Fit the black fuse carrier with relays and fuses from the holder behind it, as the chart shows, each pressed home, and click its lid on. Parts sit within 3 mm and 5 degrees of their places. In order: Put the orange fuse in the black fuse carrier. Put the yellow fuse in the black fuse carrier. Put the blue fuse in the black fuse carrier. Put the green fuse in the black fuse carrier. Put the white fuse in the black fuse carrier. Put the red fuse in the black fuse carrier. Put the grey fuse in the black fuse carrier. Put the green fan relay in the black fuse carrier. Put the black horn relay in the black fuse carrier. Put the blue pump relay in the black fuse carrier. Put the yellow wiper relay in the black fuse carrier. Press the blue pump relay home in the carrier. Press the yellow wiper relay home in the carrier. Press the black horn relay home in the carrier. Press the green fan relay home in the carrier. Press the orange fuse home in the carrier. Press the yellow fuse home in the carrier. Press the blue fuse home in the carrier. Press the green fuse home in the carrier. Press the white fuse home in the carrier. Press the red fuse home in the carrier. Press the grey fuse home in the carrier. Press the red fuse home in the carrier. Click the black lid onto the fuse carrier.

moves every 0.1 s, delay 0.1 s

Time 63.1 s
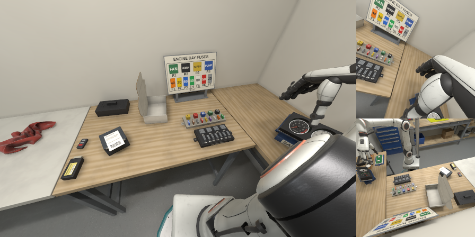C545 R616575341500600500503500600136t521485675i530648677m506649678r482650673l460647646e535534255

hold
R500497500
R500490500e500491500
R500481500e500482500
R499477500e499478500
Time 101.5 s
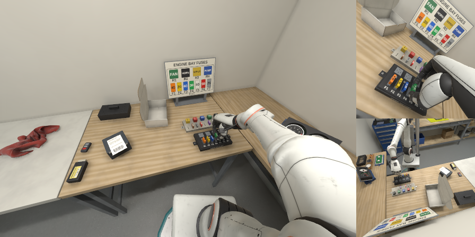C545 R555639357500600500477500597007t521551675i521595677m510564589r486561580l469560572e530537237

hold
R500500500
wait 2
R500500501
hold
R501500500
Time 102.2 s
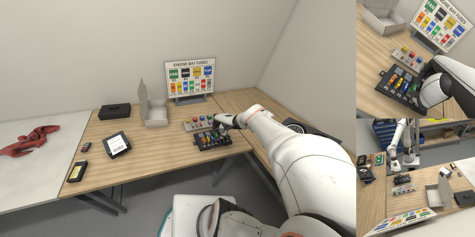C545 R555639358500600500477500597007t521551675i521595677m510564589r486561580l469560572e530536238

hold
hold
R500502499
R500504498500501501500
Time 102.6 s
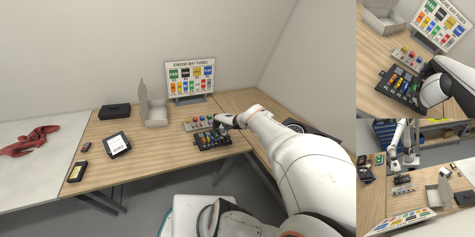C545 R555640358500600500477500597007t521551675i521595677m510564589r486561580l469560572e530536238

R500505498
R500505499
R500506500
R500507500
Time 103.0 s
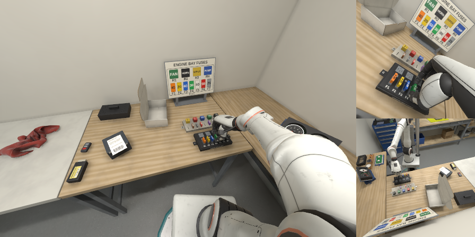C545 R555642357499600500478500598007t521551675i521595677m510564589r486561580l469560572e531536239

R501508499
R500508499
hold
R500505499
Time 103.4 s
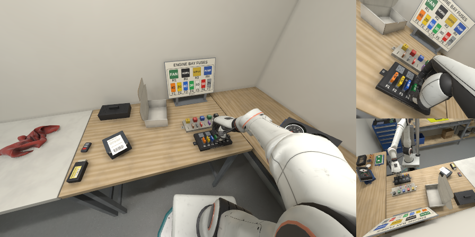C545 R555644358499600501478499598007t521551675i521595677m510564589r486561580l469560572e531536240

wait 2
R501502499t500512497i502486497
R501501500t500499500i500499500
R501501500i500501500
R500500499t500499500i500502500
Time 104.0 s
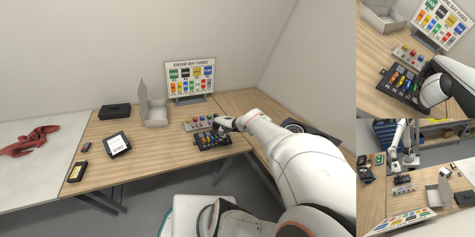C545 R555643358499600500478499598009t521549676i521596677m510564589r486561580l469560572e531536240

R500499499t500499500i500502500
R500496500t500498500i500502500
R501490500t500498500
R501485502t500497500m500500502r500499501l500499501
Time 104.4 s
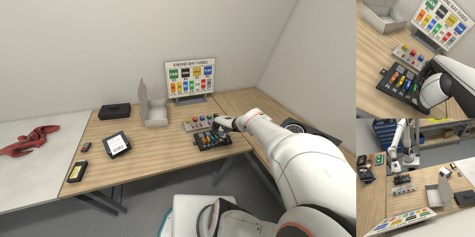C545 R555642357499600500478500598012t521547676i521599678m510564589r486561580l469560572e530536239

R502482512t500491500m500499508r500500505l501497504
R504482526i500499500r500498505l501496506
R507489539t500493501i500498501m499500509r500498510l500499506
R509495548t500496501m499502506l500499504
